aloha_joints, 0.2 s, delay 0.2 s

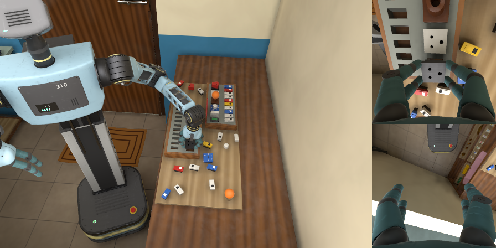R joints 127 44 -101 115 -60 92 159, 380 -130 427, 0 0 -100, 0 100 0, 112, tips 19 -66 131, 19 66 131, -19 66 131, -19 -66 131. L joints -44 29 42 118 -133 99 51, 192 482 89, -9 -5 -99, 37 92 -8, 39, tips 18 27 130, 19 -29 131, -19 -29 131, -19 27 130. Torso joints 806. Base. Camera 926 226 1132, -62 20 -76, 30 95 0
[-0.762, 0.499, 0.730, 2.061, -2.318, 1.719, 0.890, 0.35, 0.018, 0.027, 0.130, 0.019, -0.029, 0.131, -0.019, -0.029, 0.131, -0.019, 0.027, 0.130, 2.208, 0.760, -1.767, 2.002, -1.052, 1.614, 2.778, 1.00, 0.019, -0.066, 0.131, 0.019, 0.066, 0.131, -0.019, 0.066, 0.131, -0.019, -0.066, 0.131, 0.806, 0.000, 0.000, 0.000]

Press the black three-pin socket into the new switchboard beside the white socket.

[-0.754, 0.503, 0.703, 2.036, -2.334, 1.702, 0.892, 0.22, 0.018, 0.006, 0.123, 0.019, 0.005, 0.117, -0.019, 0.006, 0.116, -0.019, -0.005, 0.117, 2.208, 0.761, -1.767, 2.002, -1.052, 1.614, 2.778, 1.00, 0.019, -0.066, 0.131, 0.019, 0.066, 0.131, -0.019, 0.066, 0.131, -0.019, -0.066, 0.131, 0.806, 0.000, 0.000, 0.000]
